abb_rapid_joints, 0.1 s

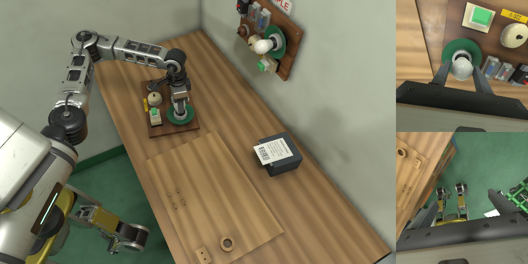R joints 149 45 -117 106 -48 97 -126, 352 -196 331, 0 0 -100, 0 -100 0, 110. L joints 74 108 -77 110 -86 87 -151, 268 519 103, 0 -1 -100, -45 89 0, 50. Torso joints 349. Base. Camera 499 -152 933, -13 55 -82, 98 22 -1
T_ROB_R: MoveAbsJ [148.8,44.5,-116.6,105.8,-47.5,97.2,-125.8], vmax, fine, tool0;
T_ROB_R: g_MoveTo 110.0;
T_ROB_L: MoveAbsJ [74.0,108.1,-76.6,109.9,-85.7,86.6,-151.3], vmax, fine, tool0;
T_ROB_L: g_MoveTo 49.6;
Set_torso [348.9];
Set_base [0.0,0.0,0.0];

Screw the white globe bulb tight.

T_ROB_R: MoveAbsJ [148.6,44.7,-116.8,106.3,-47.8,96.8,-125.7], vmax, fine, tool0;
T_ROB_L: MoveAbsJ [78.0,107.5,-80.1,110.0,-87.3,87.5,-146.5], vmax, fine, tool0;
T_ROB_L: g_MoveTo 58.6;
Set_torso [352.1];
Set_base [-0.3,0.0,0.0];
